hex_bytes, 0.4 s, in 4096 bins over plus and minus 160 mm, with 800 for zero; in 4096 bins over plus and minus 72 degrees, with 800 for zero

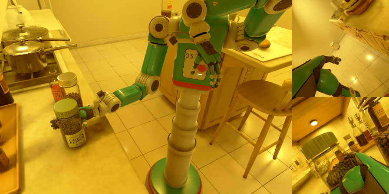R -210 390 393, -11 0 -99, -99 -7 11, 63, tips 12 -16 78, 14 79 76, 3 77 79, -8 74 78, -18 73 64. L 156 256 442, 0 100 0, -54 0 84, 63, tips 10 8 81, 16 -69 82, 4 -70 83, -7 -26 44, -14 -26 40. Camera 463, 1 59 81, 100 -2 0

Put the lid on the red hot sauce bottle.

7F68067748008008000007DB82F8338027B584D8098077F680080080080080080080580F801800800800000800800800800800800800800800800800800800800800
